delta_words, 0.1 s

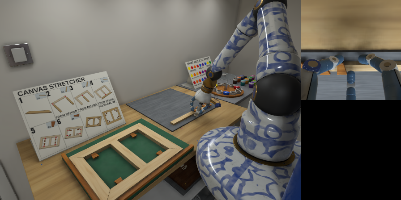R 249 490 896, -19 96 22, -97 -15 -19, 34, tips 0 -25 147, 22 13 147, -22 13 147. Base. Camera 1325, -1 42 91, 100 2 0

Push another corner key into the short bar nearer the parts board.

R left 4 down 1 away 4 tipaway 0 open 1t500500500i500500500m500500500 B500500500
